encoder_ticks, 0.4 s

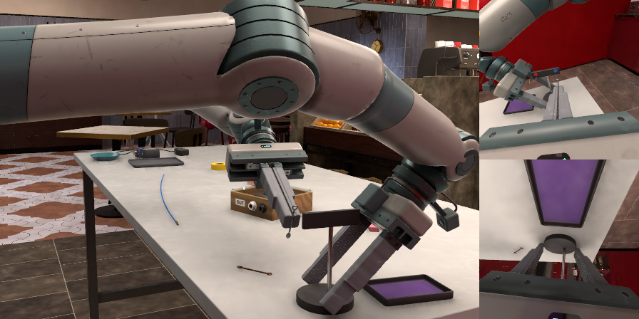R joints 99 19 -132 51 -36 103 -151, 620 -236 20, -66 10 -74, -15 -99 0, 79. L joints 95 20 -106 95 -31 21 117, 595 -177 110, -6 -89 -44, -100 6 0, 1. Torso joints 626. Camera 314 -841 304, 29 95 -15, 96 -29 0
3172,2262,546,2628,1635,3225,330,79,3125,2278,837,3129,1690,2292,3383,1,626

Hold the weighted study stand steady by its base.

3173,2262,546,2628,1635,3224,331,64,3106,2276,832,3167,1690,2187,3393,0,626
